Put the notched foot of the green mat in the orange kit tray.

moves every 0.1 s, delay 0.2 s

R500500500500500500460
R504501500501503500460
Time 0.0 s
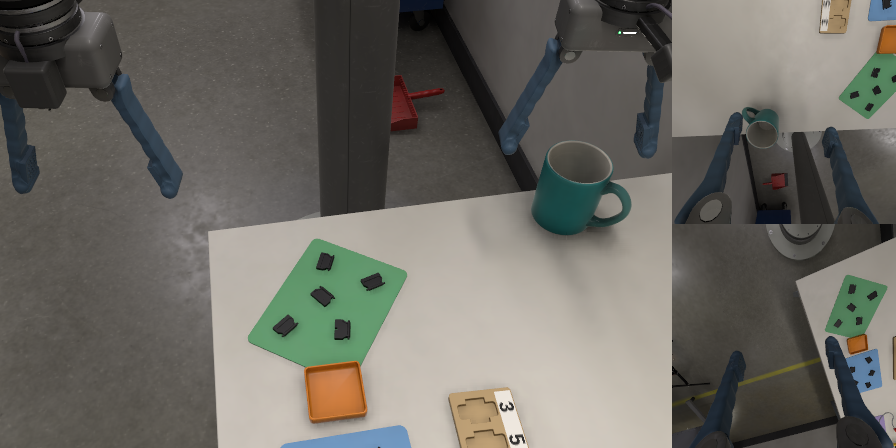C548 R444610366500600500600500495124e390561428 L562614383500600500400500505124e623562438

R512503499502508500460
R523506499505515499500
R534510498507521499500
R545515498509528498460
R553518497510533497460
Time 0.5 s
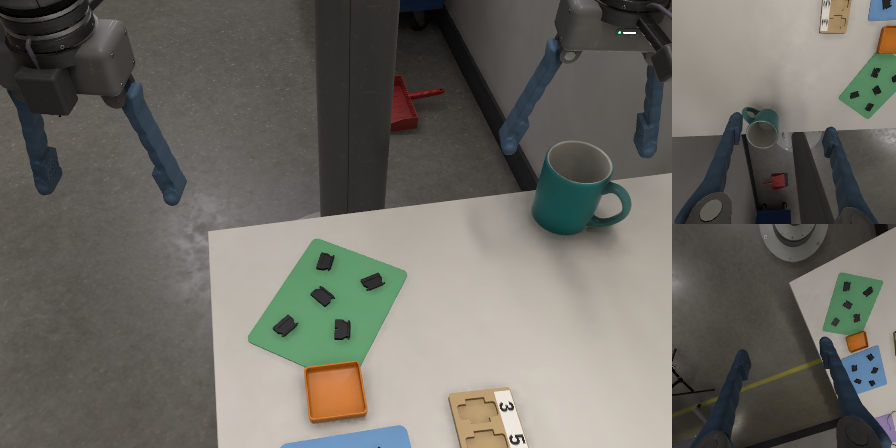C548 R448611366501600503599500485095e392561426 L562614383500600500400500505124e623562438

R557522495510537495460
R557526493510538494460
R556529490509539493460
R555532489509539492474e528521488
R554534489508539491500
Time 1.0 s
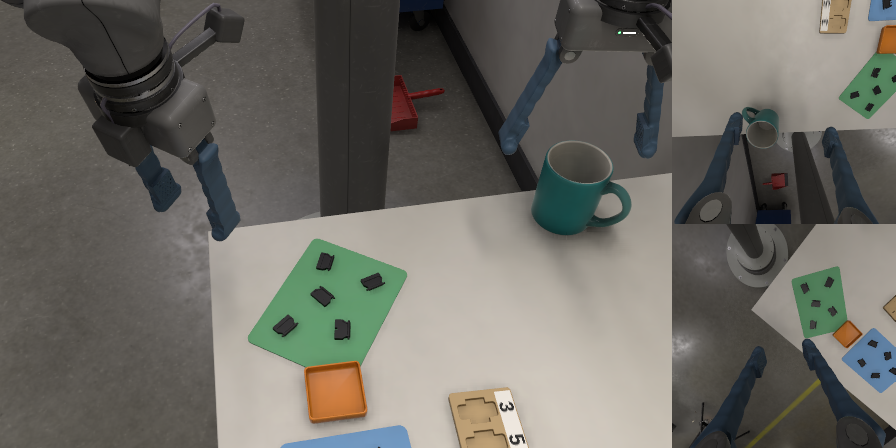C548 R468619364510598514583500444044e405561418 L562613383500600500400500505124e623562438

R552536488507539490500
R549539489505539489500
R546542488504539488500
R541542489503538488500
R536540490502535488500
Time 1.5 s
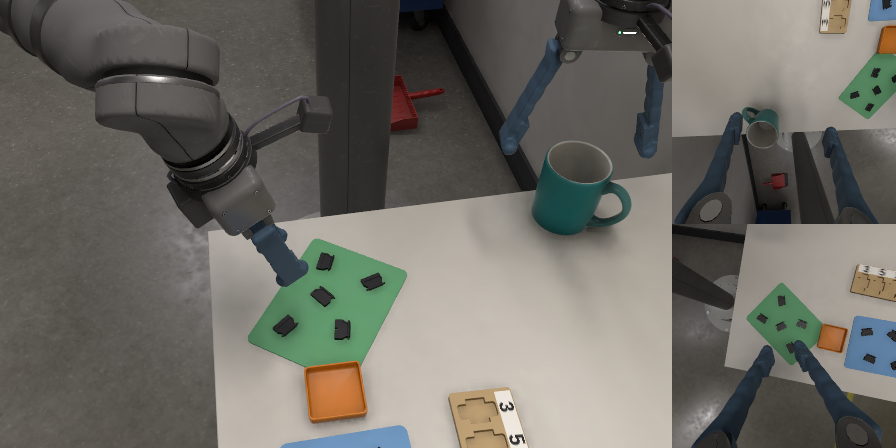C548 R490634360531594514539501408032e415571414 L562613383500600500400500505124e623562438

R529536492500530490500
R522531494499525491500
R515526495499518494500
R510521497499511496500
R506515498
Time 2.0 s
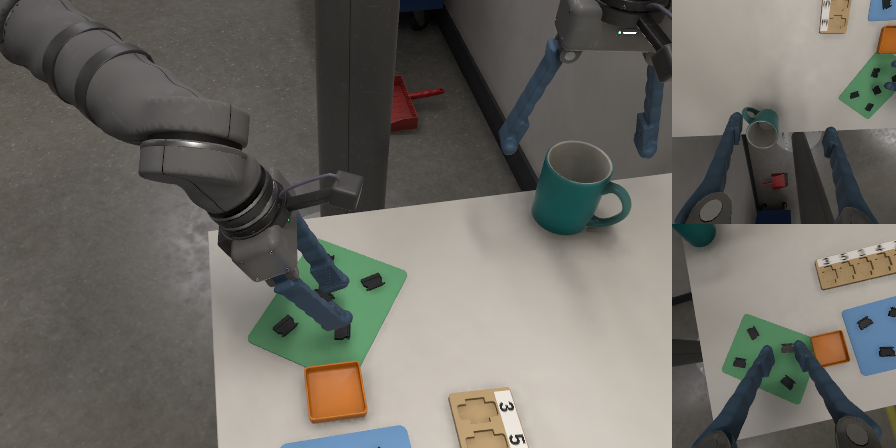C548 R501648356545589501501501400032e415581417 L562613383500600500400500505124e623562438

hold
hold
hold
hold
R500500500
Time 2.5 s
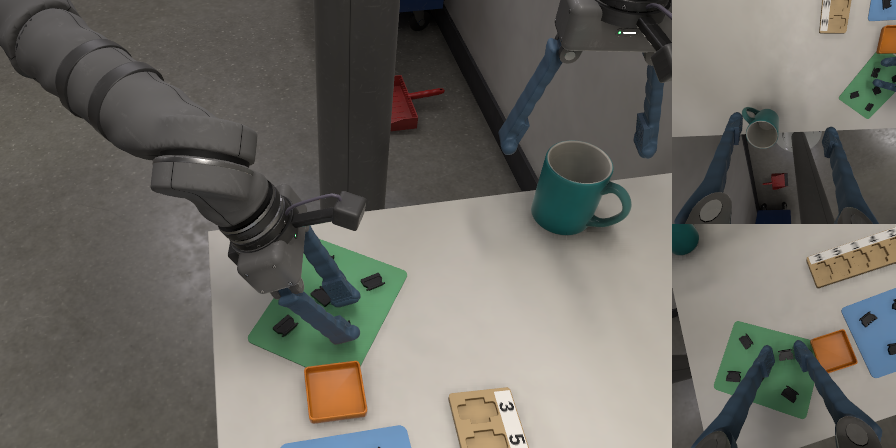C548 R503651356547588498496500400032e415584417 L562613383500600500400500505124e623562438

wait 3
R500506499
R500512499
R500517499
R499517500
R499513500
R499508500
R499508500500500500490
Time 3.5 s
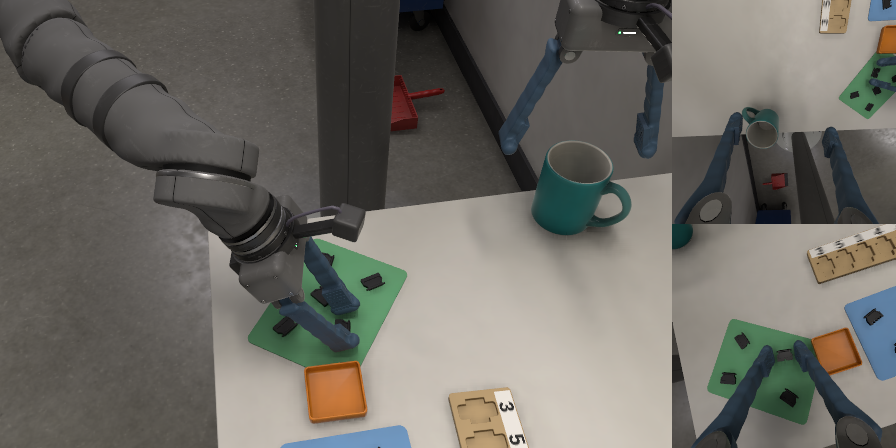C548 R503655356547588498496500400032e416586418 L562614383500600500400500505124e623562438

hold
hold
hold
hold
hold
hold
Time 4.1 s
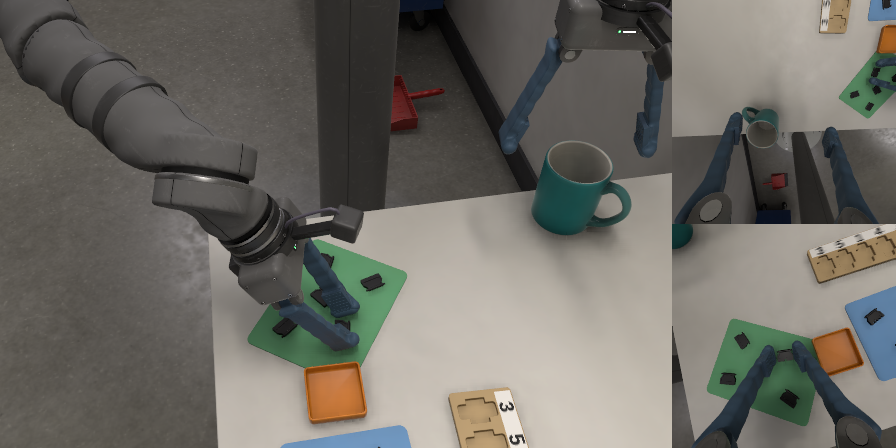C548 R503656356547588498496500400024e416586418 L562613383500600500400500505124e623562438

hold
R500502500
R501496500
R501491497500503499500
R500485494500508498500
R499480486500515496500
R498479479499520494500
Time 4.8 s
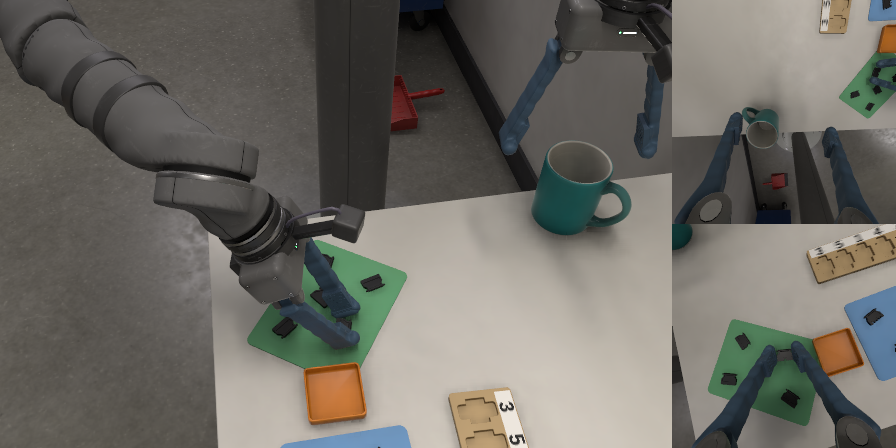C548 R503655355547588498495500400024e416586418 L562614383500600500400500505124e623562438

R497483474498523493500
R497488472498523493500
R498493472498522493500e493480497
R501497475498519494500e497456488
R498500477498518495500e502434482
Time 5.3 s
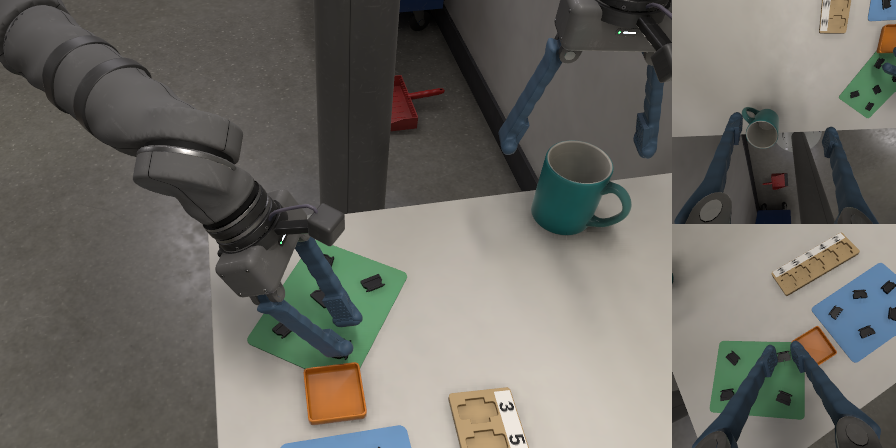C548 R502648347551584483469500405022e412584419 L562613383500600500400500506124e623562438

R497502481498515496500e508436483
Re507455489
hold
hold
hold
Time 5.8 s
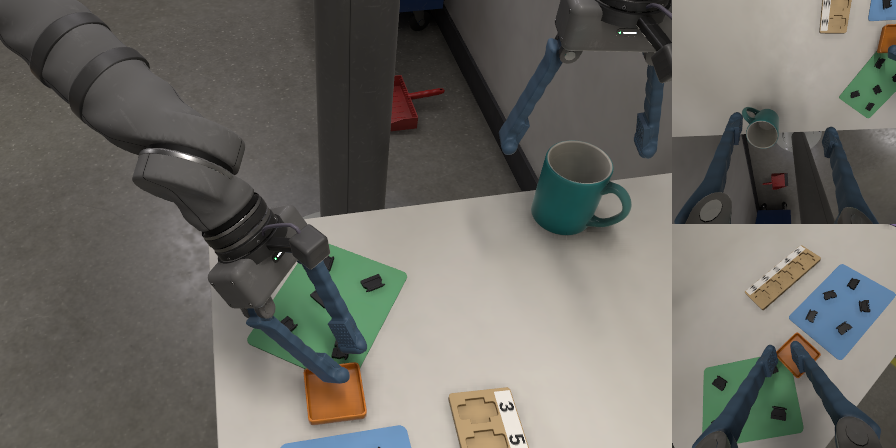C548 R502648340552581471450501413022e413565414 L562614383500600500400500505124e623562438

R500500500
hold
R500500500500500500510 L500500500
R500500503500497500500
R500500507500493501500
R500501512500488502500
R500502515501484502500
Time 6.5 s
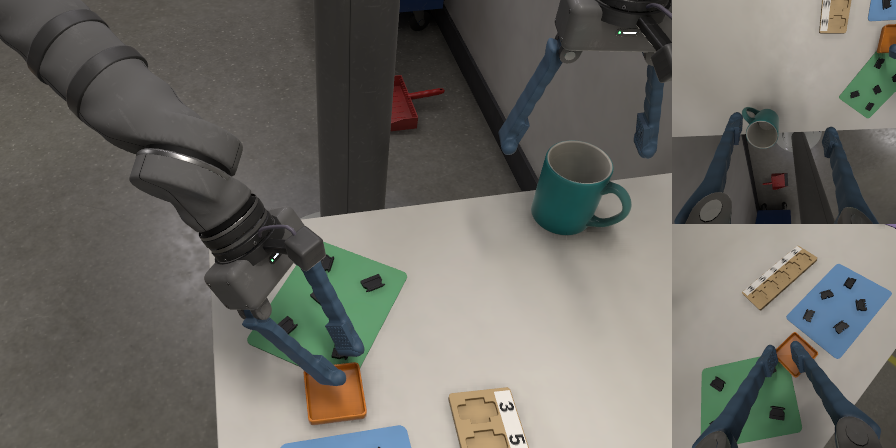C548 R502648339552580471450500413024e414563413 L562613383500600500400500505124e623562438

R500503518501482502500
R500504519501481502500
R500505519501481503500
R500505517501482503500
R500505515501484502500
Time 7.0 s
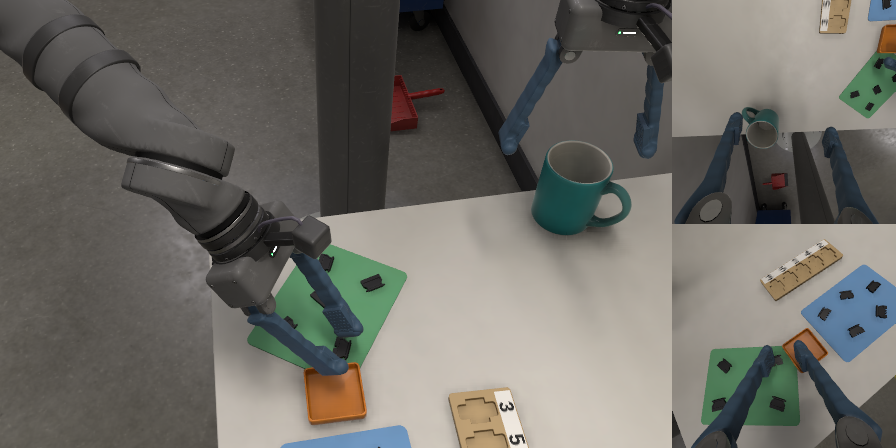C548 R502649345554582481468500405032e413566414 L562613383500600500400500505124e623562438

R500505513501487502500
R500504509
R500502505500495501500
R500502502500498500500
hold
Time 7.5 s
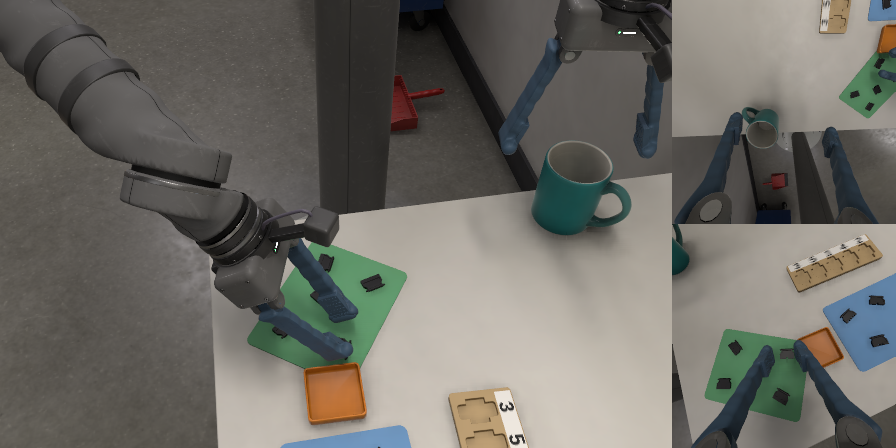C548 R502651351554584493487500401032e414569414 L562613383500600500400500505124e623562438

hold
R500500500
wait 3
R500504500
R501508500
R501511500
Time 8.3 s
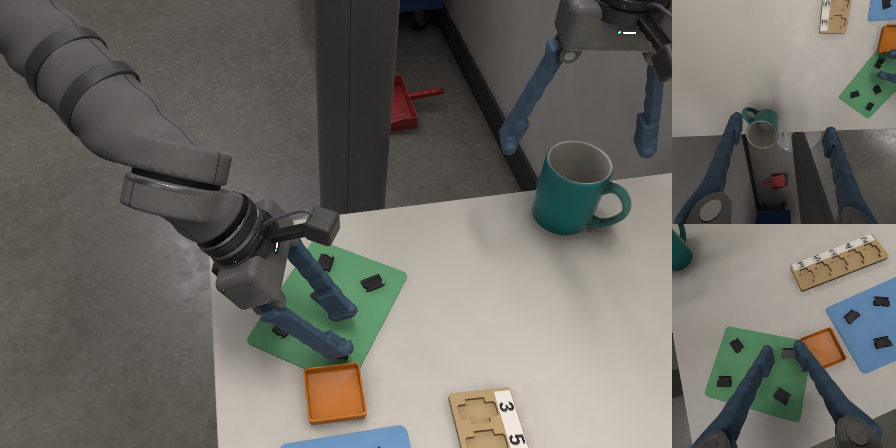C548 R502651351554584494489500401032e414570414 L562613383500600500400500506124e623562438

R501511500
hold
R500504500500501500500
R501502501500504500500
R503501503500509500500
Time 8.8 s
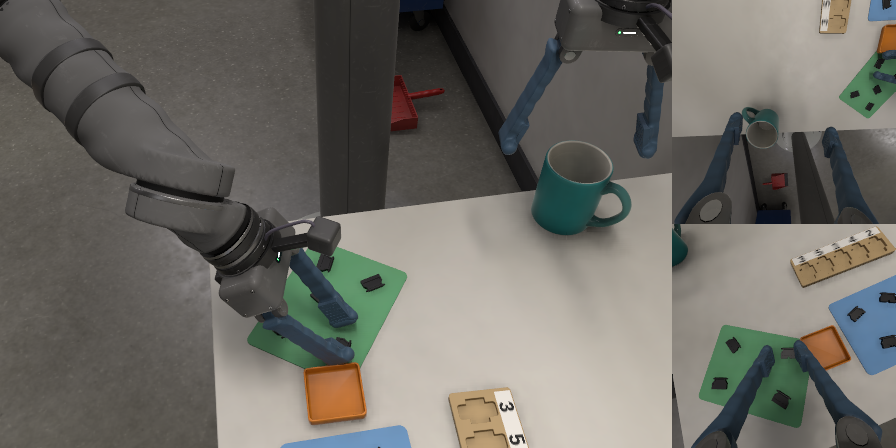C548 R502655351554584494489500401032e415572414 L562613383500600500400500505124e623562438

R505501505500513500500
R506501506500516500500
R507501506500517500500
R506500506500516500500e498481498
R505500504500512500500e500485498
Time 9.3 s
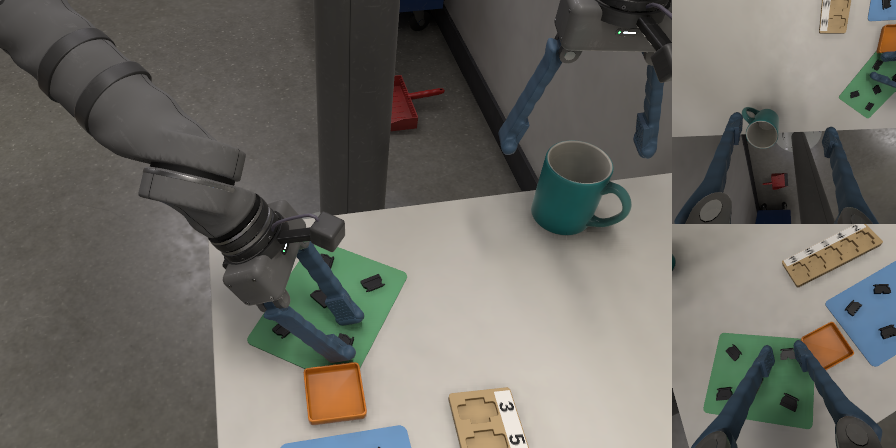C548 R503655352552584485473500404032e413568414 L562613383500600500400500506124e623562438

Re501490498
R501500501
hold
hold
hold
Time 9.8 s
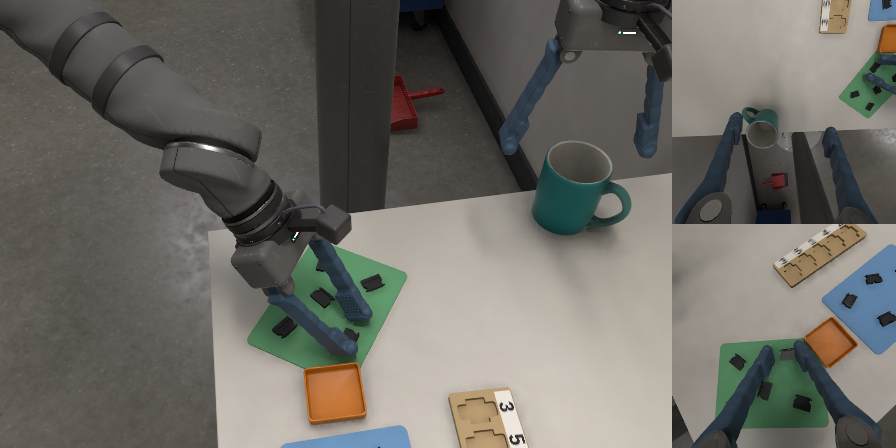C548 R504655353550584480463500407032e413564414 L562614383500600500400500505124e623562438

hold
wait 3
R500500497500502500500
R500501495500503500500e504496498
R500505495500503500500e504498498
R499509497e504501499
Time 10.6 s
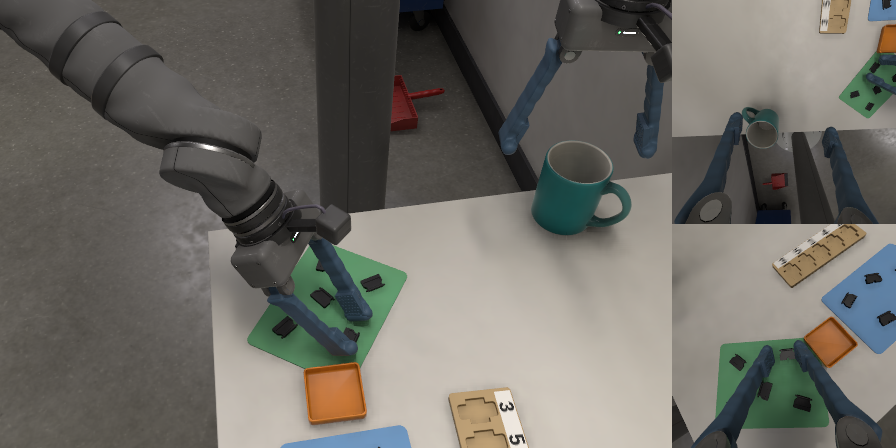C548 R504655353550584479463500407032e413564414 L562613383500600500400500506124e623562438

R499509499
hold
R498508499500501500490
hold
hold
hold
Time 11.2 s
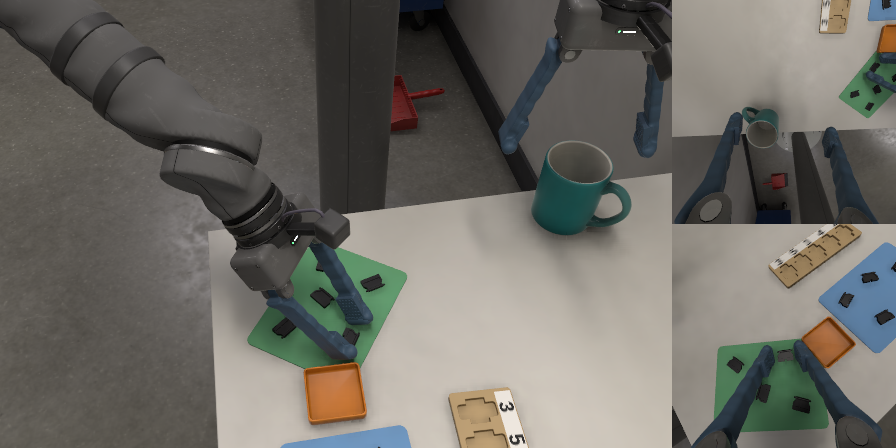C548 R504655352551584478461500408032e413564413 L562613383500600500400500505124e623562438

R499508500
hold
hold
hold
hold
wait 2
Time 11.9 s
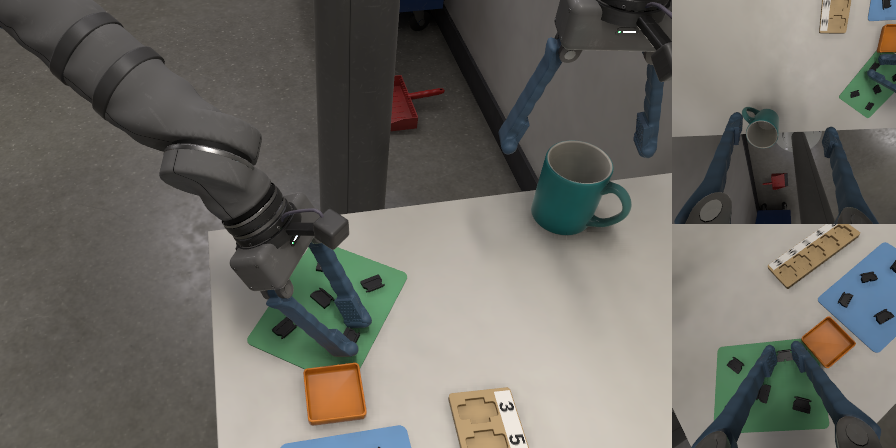C548 R504655352551583478460500408023e413564413 L562613383500600500400500506124e623562438

hold
R499502500
R500496499
R500490496e504485497
R499483492500502501500e506477496
R497478482500504500500e507477495
R493478472500507500500
R490485463500508500500
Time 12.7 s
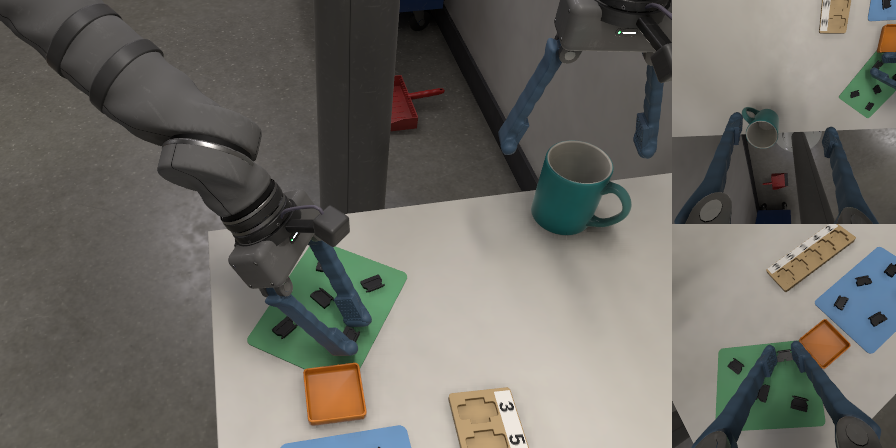C548 R504652351550584478459500409023e414561413 L562613383500600500400500506124e623562438

R490494461500508500500
R492503466500506500500
R494508474500505500500
R496507483
hold
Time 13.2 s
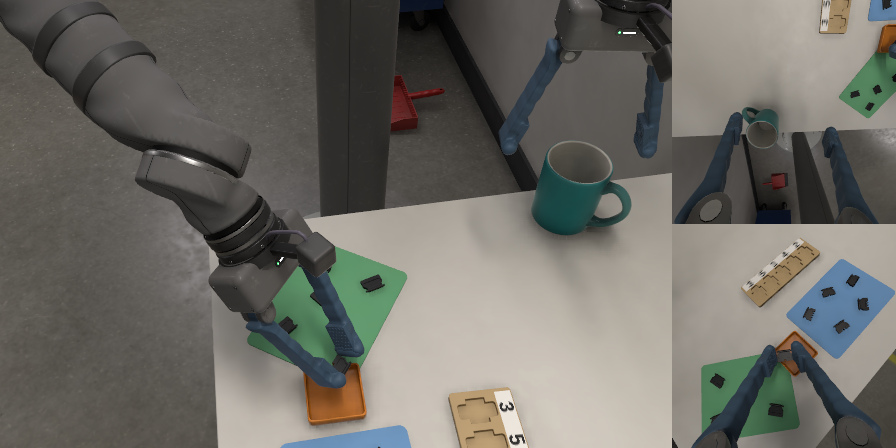C548 R501649338548584474451500413023e418559411 L562613383500600500400500505124e623562438

hold
hold
hold
hold
hold
hold
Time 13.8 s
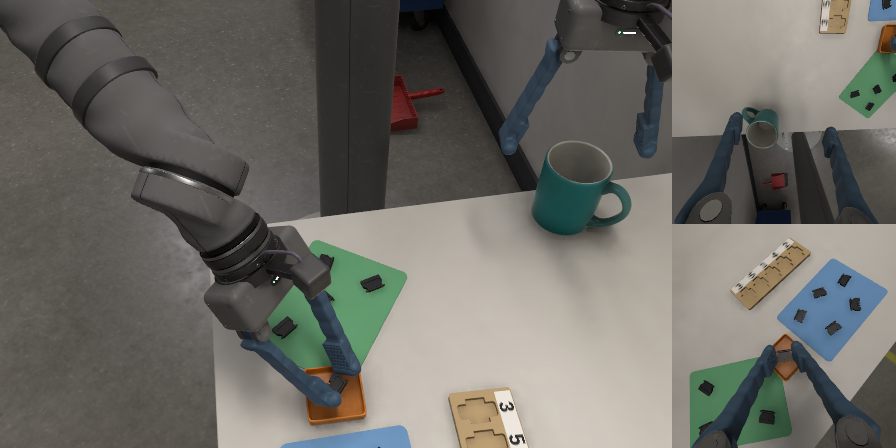C548 R500650335547584472449500414023e420561411 L562613383500600500400500506124e623562438

hold
R499504501500499500500
R499509501500497500500
R499512501
R500513500
R500511500
R500508500
hold
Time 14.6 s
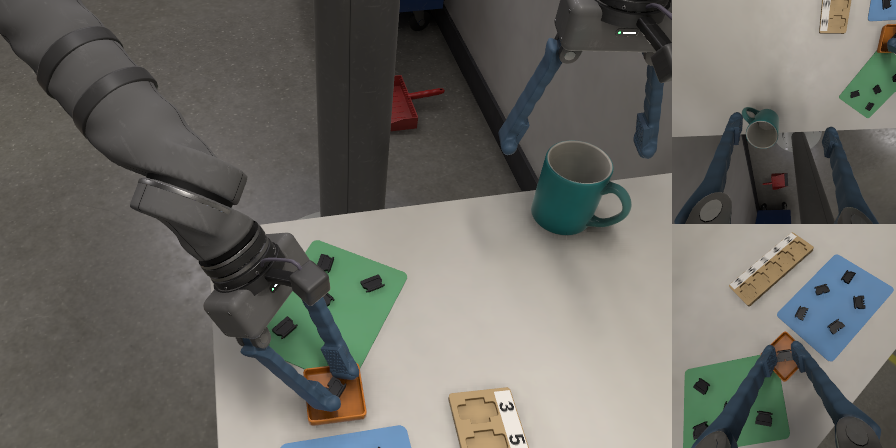C548 R500653335548584474451500413023e420564411 L562613383500600500400500505124e623562438

hold
hold
R500501500500500500504
hold
hold
hold
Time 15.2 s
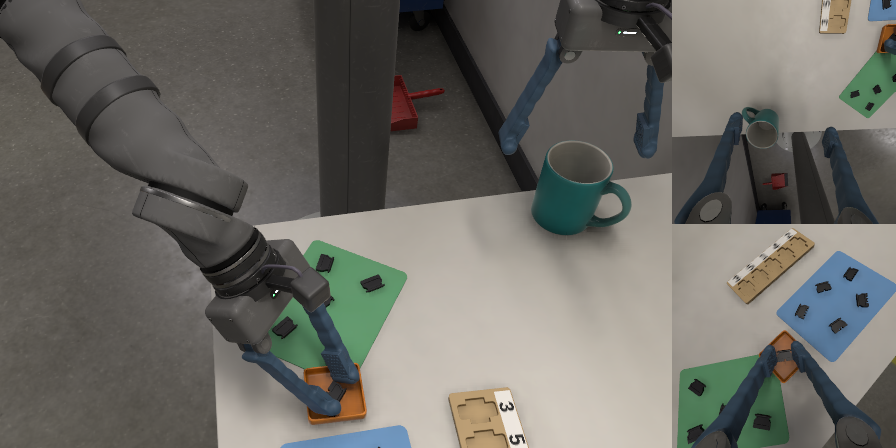C548 R500655335548584474452500413023e421565411 L562613383500600500400500505124e623562438

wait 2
R500497501
R500490501
R499478501
R496463502
R493454504500500500523
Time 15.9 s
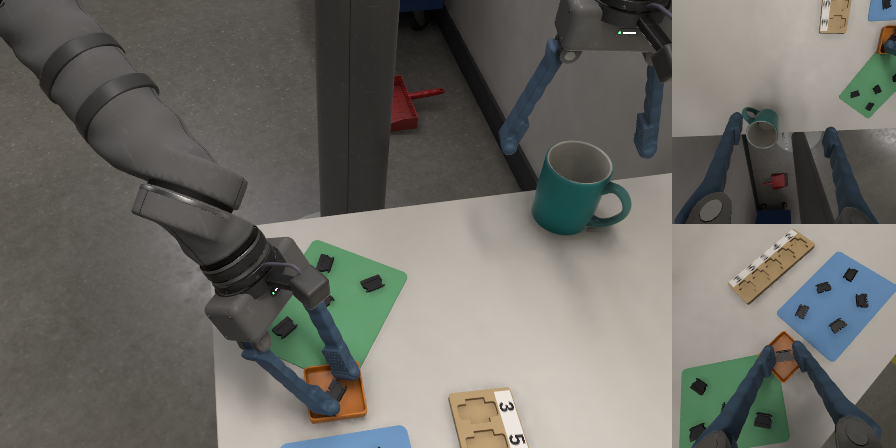C548 R500653335548584474452500413027e420563411 L562613383500600500400500505124e623562438

R489448506
R488453507e481468508
R489462506
R492474505
R495486503
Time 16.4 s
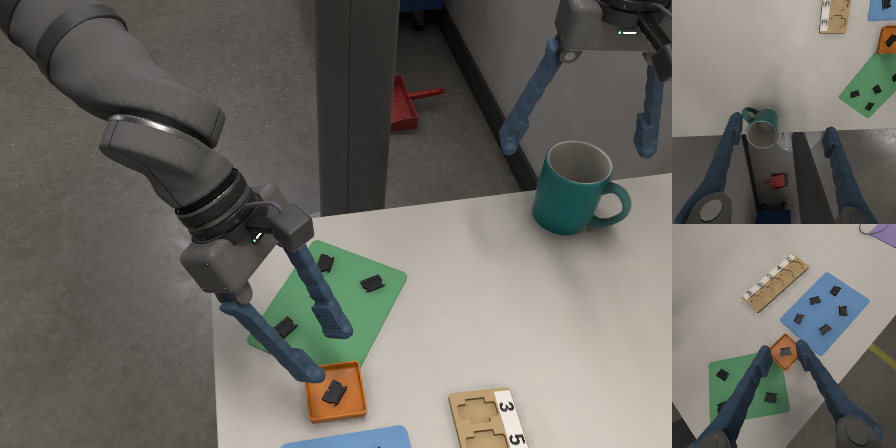C548 R497636337548584473451500413049e414554413 L562613383500600500400500506124e623562438

hold
hold
hold
hold
hold
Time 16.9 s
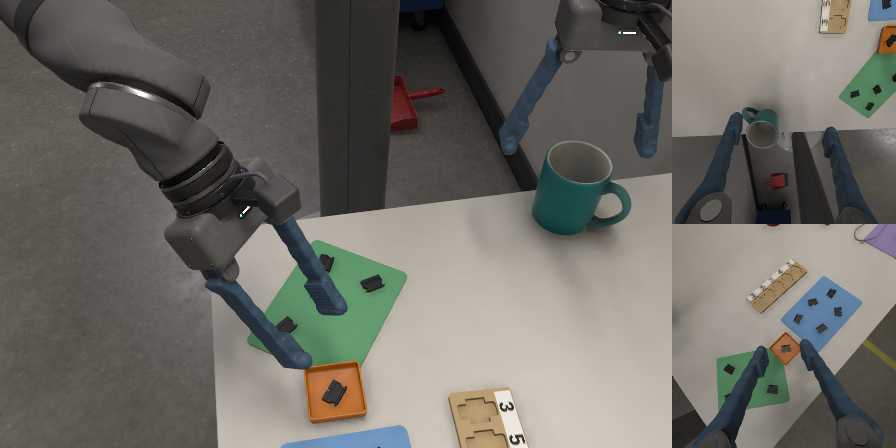C548 R495632338548584473451500413050e411550414 L562614383500600500400500505124e623562438

hold
hold
hold
hold
hold
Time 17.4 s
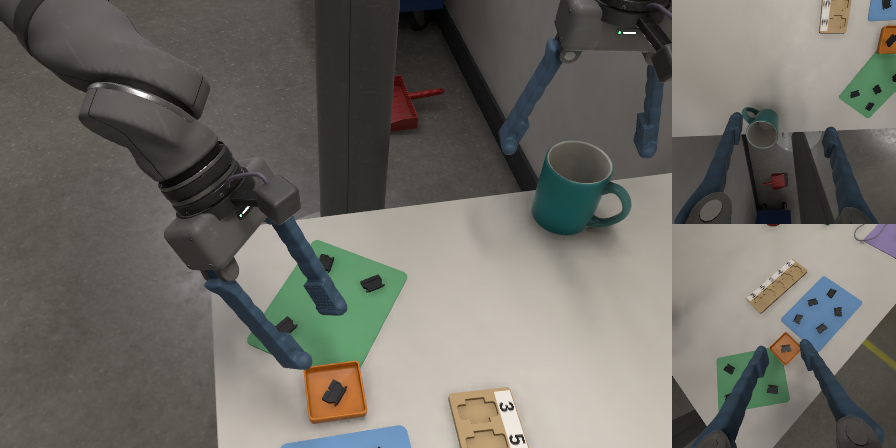C548 R495632338548584474451500413050e411550414 L562613383500600500400500505124e623562438

done
